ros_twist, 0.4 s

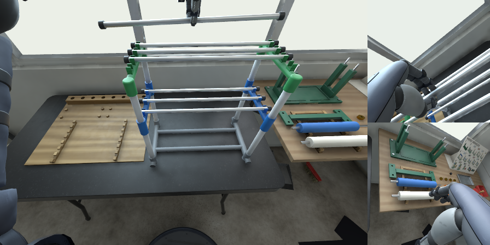R 381 -440 343, 0 0 -100, 88 -48 0, 96, tips 15 -12 123, 21 106 124, 4 106 125, -13 107 122, -28 104 102. L 558 26 500, 1 0 -100, -99 -11 -1, 7, tips 15 -36 124, 23 -58 125, 6 -57 125, -10 -43 56, -22 -41 51. Base. Head 6 49. Camera 128 7 610, 66 6 -75, 10 -100 0

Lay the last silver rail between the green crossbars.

right_twist: {linear: {x: 0.000, y: 0.000, z: 0.000}, angular: {x: 0.00, y: 0.00, z: 0.00}}
right_gripper: {position: 0.096}
right_thumb: {thumb_x: 0.000, thumb_y: 0.000, thumb_z: 0.000}
right_index: {index_x: 0.000, index_y: 0.000, index_z: 0.000}
right_middle: {middle_x: 0.000, middle_y: 0.000, middle_z: 0.000}
right_ring: {ring_x: 0.000, ring_y: 0.000, ring_z: 0.000}
right_little: {little_x: 0.000, little_y: 0.000, little_z: 0.000}
left_twist: {linear: {x: -0.151, y: -0.118, z: -0.048}, angular: {x: 0.01, y: 0.00, z: 0.04}}
left_gripper: {position: 0.000}
left_thumb: {thumb_x: 0.000, thumb_y: -0.002, thumb_z: -0.001}
left_index: {index_x: 0.000, index_y: 0.000, index_z: 0.000}
left_middle: {middle_x: 0.000, middle_y: 0.000, middle_z: 0.000}
left_ring: {ring_x: 0.000, ring_y: 0.000, ring_z: 0.000}
left_little: {little_x: 0.000, little_y: 0.000, little_z: 0.000}
cmd_vel: {linear: {x: 0.000, y: 0.000}, angular: {z: 0.000}}
head: {pan: 0.00, tilt: 0.00}
